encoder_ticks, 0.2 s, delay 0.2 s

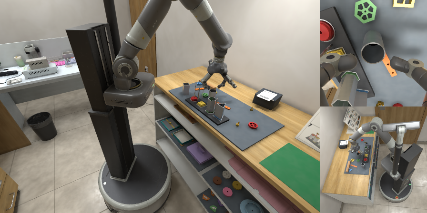R joints -18 29 14 107 -24 52 1, 521 250 109, 1 0 -100, 93 38 1, 50, tips 0 -38 160, 30 125 157, 0 36 162, -30 125 157. Torso joints 774. Base. Camera 406 -703 605, -20 79 -58, 97 23 -2
1848,2381,2202,3268,1780,2634,2057,50,0,-38,160,30,125,157,0,36,162,-30,125,157,774,0,0,2048

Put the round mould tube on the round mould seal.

1852,2399,2202,3277,1791,2599,2064,51,0,-38,160,30,125,157,0,36,162,-30,125,157,774,0,0,2048
